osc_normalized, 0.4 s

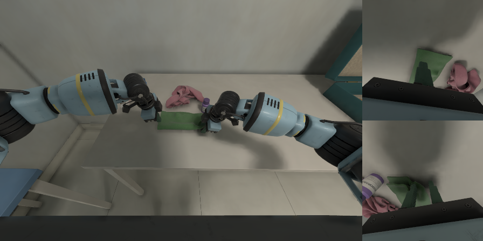R 563 -112 26, 24 23 -94, -97 4 -24, 30. L 576 106 73, 19 -19 -96, 98 2 19, 0. Base. Head 0 49. Camera 195 0 501, 66 0 -75, 0 -100 0

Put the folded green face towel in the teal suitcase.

[-0.012, 0.001, 0.046, -0.013, 0.011, 0.002, 0.45, -0.023, 0.038, 0.046, 0.042, 0.014, -0.111, 0.62, 0.000, 0.000, 0.000, 0.000, 0.000]
